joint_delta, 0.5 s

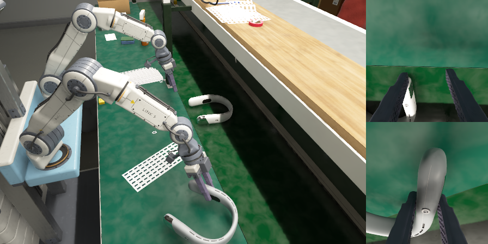R joints 25 36 90 -22 30 31, 783 -475 58, 30 -35 -89, 66 75 -8, 27. L joints -7 31 87 1 49 11, 806 117 95, 23 -5 -97, -9 99 -7, 53. Torso joints 532. Camera 576 -911 766, 20 73 -65, 96 -26 0

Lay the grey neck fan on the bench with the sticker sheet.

R533517552416446606473 L500500501500499500500
